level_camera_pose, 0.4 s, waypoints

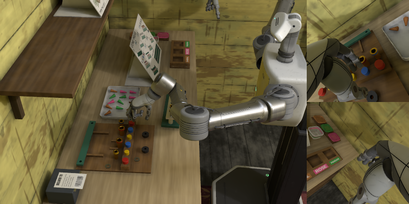R 343 858 1953, 0 100 0, -31 0 95, 104, tips 9 -10 133, 25 112 135, 7 113 135, -11 113 131. L -66 1074 1266, 0 100 0, 100 0 8, 45, tips 14 -20 134, 25 -81 136, 7 -81 135, -11 -43 71. Base. Camera 1189, 0 61 79, 100 0 0
R586714738500600500469500595104t500500500i500500500m500500500r500500500 L483769566500600500600500508045t500500500i500500500m500500500r500500500 B500500500

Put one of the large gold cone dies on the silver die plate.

L461773546500600500598500520045t500501500i500501500
